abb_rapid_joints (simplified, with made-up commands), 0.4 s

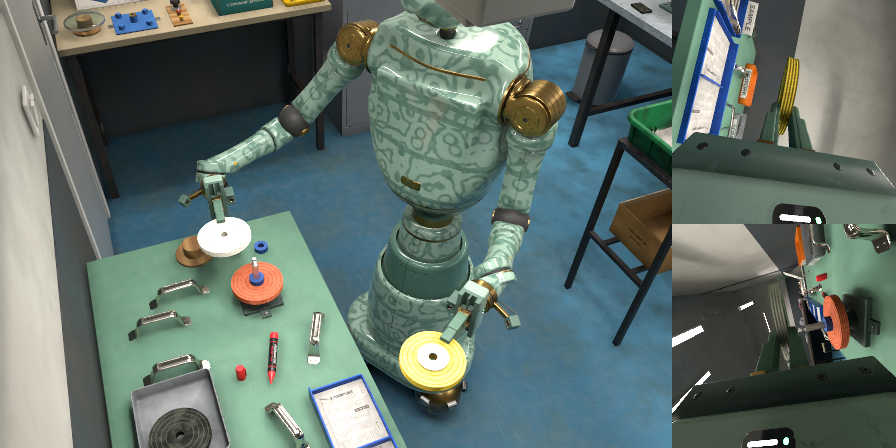R joints 20 30 -2 73 142 -71 19, 558 -280 153, 59 80 3, 0 4 -100, 13. L joints 5 1 18 112 45 -30 65, 552 347 203, 100 4 0, 0 0 100, 13. Torso joints 374. Base. Camera 1263 638 1220, -57 -45 -69, -62 78 0
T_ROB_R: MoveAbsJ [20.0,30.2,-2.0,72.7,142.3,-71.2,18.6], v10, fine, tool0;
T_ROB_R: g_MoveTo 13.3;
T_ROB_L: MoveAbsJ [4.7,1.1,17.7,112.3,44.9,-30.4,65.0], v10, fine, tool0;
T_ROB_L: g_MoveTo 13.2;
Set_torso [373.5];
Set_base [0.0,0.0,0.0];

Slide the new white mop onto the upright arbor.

T_ROB_R: MoveAbsJ [9.6,22.4,-6.2,94.8,116.2,-40.4,19.6], v300, fine, tool0;
T_ROB_R: g_MoveTo 0.1;
T_ROB_L: MoveAbsJ [4.7,1.2,17.5,112.3,45.0,-30.1,64.7], v10, fine, tool0;
T_ROB_L: g_MoveTo 0.4;
